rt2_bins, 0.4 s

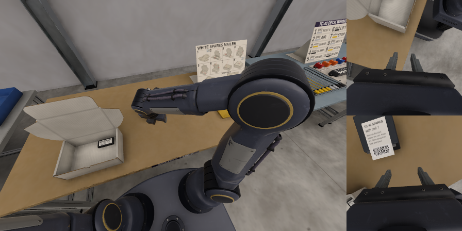R 402 -54 117, 32 -18 -93, -49 -87 -1, 73. L 254 516 196, 8 -33 -94, -97 -24 0, 36. Base. Head -18 52. Camera 43 -22 598, 58 -19 -79, -31 -95 0

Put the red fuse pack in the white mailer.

0 155 35 123 128 127 98 99 128 128 128 128 128 128 172 128 128 128 128 128
